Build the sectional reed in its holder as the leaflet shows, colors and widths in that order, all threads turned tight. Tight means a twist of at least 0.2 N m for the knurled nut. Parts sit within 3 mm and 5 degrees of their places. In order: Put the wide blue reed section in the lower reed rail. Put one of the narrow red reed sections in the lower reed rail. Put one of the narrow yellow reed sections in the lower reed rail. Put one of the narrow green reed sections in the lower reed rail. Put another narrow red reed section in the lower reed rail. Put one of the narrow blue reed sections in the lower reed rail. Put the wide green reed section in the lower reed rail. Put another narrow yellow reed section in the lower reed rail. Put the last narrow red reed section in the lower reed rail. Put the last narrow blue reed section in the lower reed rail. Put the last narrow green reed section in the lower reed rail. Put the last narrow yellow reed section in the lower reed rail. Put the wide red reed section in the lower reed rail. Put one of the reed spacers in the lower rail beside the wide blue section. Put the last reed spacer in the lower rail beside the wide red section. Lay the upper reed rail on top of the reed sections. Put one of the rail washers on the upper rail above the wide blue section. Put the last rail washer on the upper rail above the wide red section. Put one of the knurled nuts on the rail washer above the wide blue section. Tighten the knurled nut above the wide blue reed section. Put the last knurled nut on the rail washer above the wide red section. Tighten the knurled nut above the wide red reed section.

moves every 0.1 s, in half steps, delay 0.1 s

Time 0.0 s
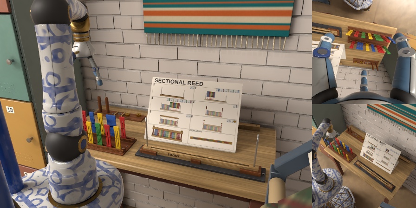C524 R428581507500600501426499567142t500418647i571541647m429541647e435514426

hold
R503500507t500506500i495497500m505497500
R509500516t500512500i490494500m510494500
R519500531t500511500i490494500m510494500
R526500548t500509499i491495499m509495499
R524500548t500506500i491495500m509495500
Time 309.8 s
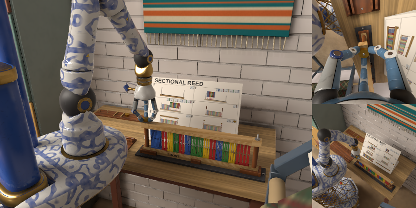C524 R485623502499600501589500546022t500481646i516509646m484510646e452499462

R500498500500544500500t500517491i479489487m522486485
R500498500500552500500t500513493i482492490m516487489
R500498500500558500500
R500498500498560501500
R498498501498558501500t500514493
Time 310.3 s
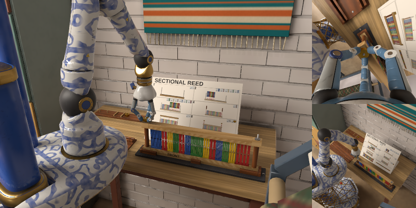C524 R485624502499600501600501505020t500482645i516508645m486511645e451499462

R498498501500554500500
R498498501499548498500t500515492i481492489m516485488
R500498500499540498500t500517491i478490487m519483486
R500498500500524500500t500519489i475489484m521481483
Rt500520488i474489483m522480482
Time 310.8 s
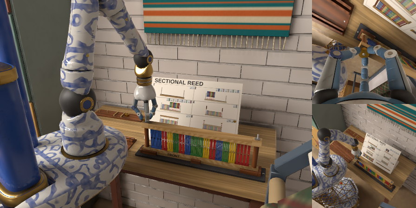C524 R485624502500600501591501458020t500482645i516508645m487511645e451499463

hold
Ri473490484m521479483
hold
hold
R498496501
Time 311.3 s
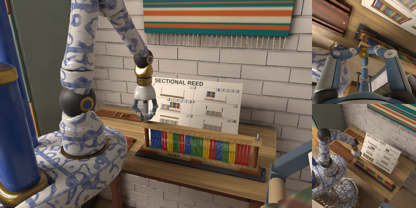C524 R485624502500600501590501455019t500482645i516508645m487511645e451499463

Rm520478482
hold
hold
R498496501500518500500
R498496501500538500500
R498496501498550501500
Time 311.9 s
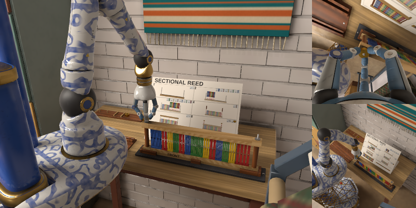C524 R485624502500600501587501451019t500483645i516509645m486510645e451499463

R500496500498556501500m520477481
R500496500500560500500
R497496499500564500500
R497496499500564500500
R498496501500560500500i474491485m519476482
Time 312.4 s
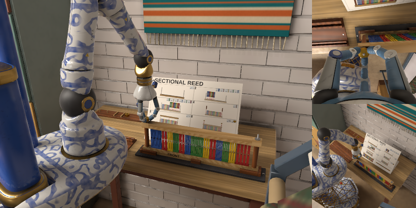C524 R485624502500600501550501414019t500482645i516508645m487510645e450499463

R498498501498552501500
R498498501498544501500
R500496500500526500500t501522488i472493484m517475482
R499496498500510500500
hold
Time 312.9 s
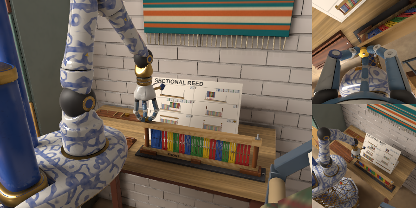C524 R485624502499600501511501401019t500481645i517506645m489511644e450499464

R500498500t501522488m515474482
R500498500500504500500
R500498500500512500500
R500498500500524500500t501522488i472494485m515473483
R500496500500530500500
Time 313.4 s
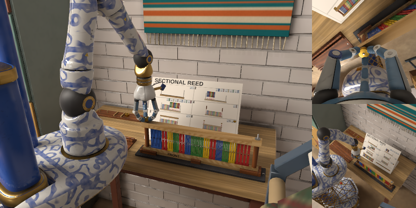C524 R485624502500600501505501400019t500481645i517507645m488510644e449499464

R500496500500532500500
R500498500500522500500
Rt501522488i473494485m514472482
hold
Rt501522487i474494485
Rt501517492i480495490m513479487
Rt500506498i493498498m505494497
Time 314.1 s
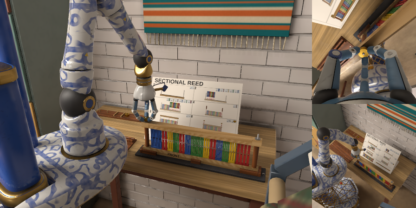C524 R485624502500600501488501401019t500481645i516508645m488510644e449499464

Rt500499500i501500500m499500500
Ri501501500m499500500
Rt500499499i501502499m498500499
Rt500498499m498500499
Rt500495500i504503500m493502500
Rt500494501i505504501m490502501
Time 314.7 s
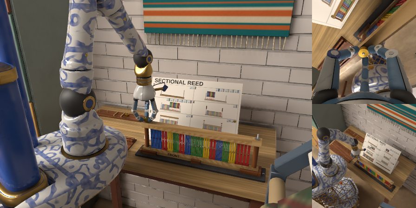C524 R485623502500600501487501401025t500478645i518509645m486512644e449499464

Rt500496501m489502502
Ri503503501m493501502
Rm498500501
hold
hold
hold
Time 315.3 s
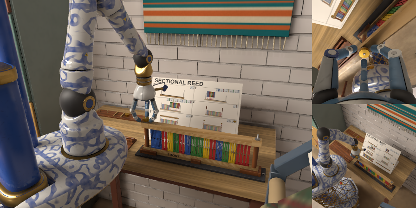C524 R485623502500600501487501401039t500473646i524514646m476514646e449499464

R500496500
R500484500
R499474503500496500500
R492468526500480500500
R482468552500460500500
R476482577500442500500
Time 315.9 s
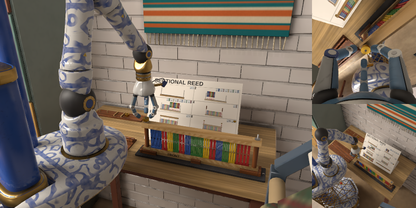C524 R484618505500600502493502400039t500473646i524514646m476514646e447498461

R471496592500430500500
R468508600501426502500
R466518599501424502500
R465530597503426501500
R467540596503428501500
